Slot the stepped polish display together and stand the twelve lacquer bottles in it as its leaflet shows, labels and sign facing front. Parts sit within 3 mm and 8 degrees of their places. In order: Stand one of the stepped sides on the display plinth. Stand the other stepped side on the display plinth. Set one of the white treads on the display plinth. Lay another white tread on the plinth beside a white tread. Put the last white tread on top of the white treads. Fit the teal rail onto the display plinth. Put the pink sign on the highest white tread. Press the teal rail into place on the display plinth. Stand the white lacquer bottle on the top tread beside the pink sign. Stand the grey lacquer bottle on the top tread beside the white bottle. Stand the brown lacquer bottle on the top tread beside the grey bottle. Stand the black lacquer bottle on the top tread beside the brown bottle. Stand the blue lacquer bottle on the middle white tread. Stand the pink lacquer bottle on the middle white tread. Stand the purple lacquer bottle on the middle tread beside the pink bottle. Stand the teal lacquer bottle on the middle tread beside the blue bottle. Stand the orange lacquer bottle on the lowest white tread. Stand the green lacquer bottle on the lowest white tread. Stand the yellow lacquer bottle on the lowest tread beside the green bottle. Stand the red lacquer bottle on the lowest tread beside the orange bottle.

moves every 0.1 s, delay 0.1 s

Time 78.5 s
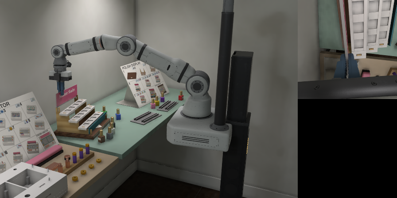C518 R385653717498600493597500476004e476582703

R500503500
R500504500
hold
hold
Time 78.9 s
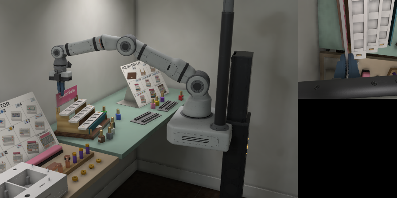C518 R385653717498600493597500476004e476582703

R500500500
R500498500
R500497500
hold
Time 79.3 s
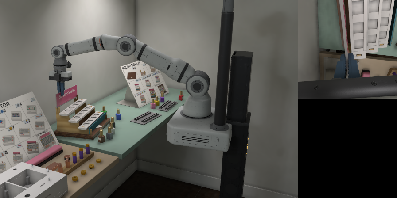C518 R385653717498600493597500476004e476582703

R500499500
R500501500
R500503500
R500505500
